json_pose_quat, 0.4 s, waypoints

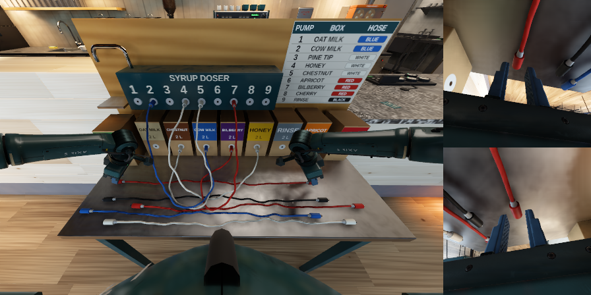R 463 -349 835, 0 -51 -86, 100 0 0, 26. L 466 401 839, 3 51 -86, -100 4 -1, 26. Base. Head 0 41. Camera 114 0 1302, 75 0 -66, 0 -100 0
{"right": {"position": [0.463, -0.349, 0.835], "rotation": [0.184, 0.683, 0.682, -0.186], "gripper": 0.026}, "left": {"position": [0.466, 0.401, 0.839], "rotation": [0.192, -0.671, 0.693, 0.179], "gripper": 0.026}, "base": [0.000, 0.000, 0.000], "head": [0.001, 0.721]}

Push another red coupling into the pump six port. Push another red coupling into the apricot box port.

{"right": {"position": [0.463, -0.349, 0.814], "rotation": [0.185, 0.678, 0.687, -0.185]}, "left": {"position": [0.467, 0.400, 0.815], "rotation": [0.190, -0.680, 0.685, 0.182]}}
